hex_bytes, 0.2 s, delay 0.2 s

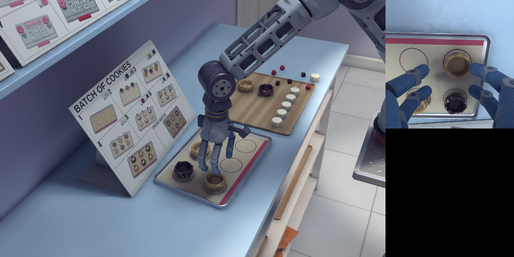R 30 797 910, -1 100 0, -47 -1 -88, 57, tips 18 -37 146, 18 36 146, -18 37 146, -18 -37 146. Camera 1743, -3 60 80, 100 5 0

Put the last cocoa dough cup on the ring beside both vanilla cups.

7CE5AC7D68008008008B0800800800800800800800800800800800800
